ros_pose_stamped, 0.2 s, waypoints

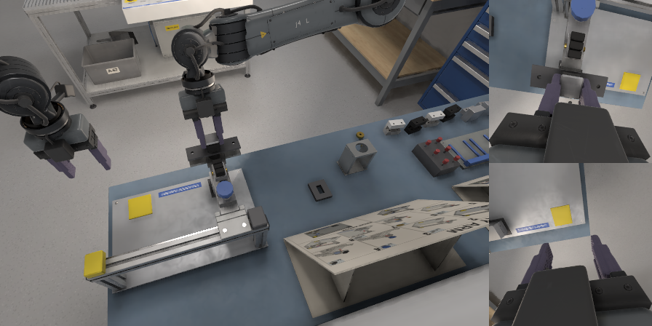R 226 -318 1046, 0 0 -100, 0 -100 0, 63. L 213 -48 1024, 35 0 -94, 0 -100 0, 32. Base. Camera 625 -77 1500, -56 15 -82, 28 96 -2
right_pose: {position: {x: 0.2257, y: -0.3185, z: 1.0456}, orientation: {x: 1.000, y: 0.000, z: 0.002, w: 0.001}}
right_gripper: {position: 0.0635}
left_pose: {position: {x: 0.2132, y: -0.0481, z: 1.0243}, orientation: {x: -0.984, y: 0.000, z: -0.180, w: 0.001}}
left_gripper: {position: 0.0318}
base: {forward: 0.0000, left: 0.0000, turn_left: 0.000}

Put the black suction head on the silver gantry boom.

right_pose: {position: {x: 0.2261, y: -0.3184, z: 1.0457}, orientation: {x: 1.000, y: 0.000, z: 0.003, w: 0.001}}
right_gripper: {position: 0.0641}
left_pose: {position: {x: 0.2141, y: -0.0480, z: 1.0130}, orientation: {x: -0.983, y: 0.000, z: -0.182, w: 0.001}}
left_gripper: {position: 0.0001}
base: {forward: -0.0001, left: -0.0001, turn_left: 0.000}
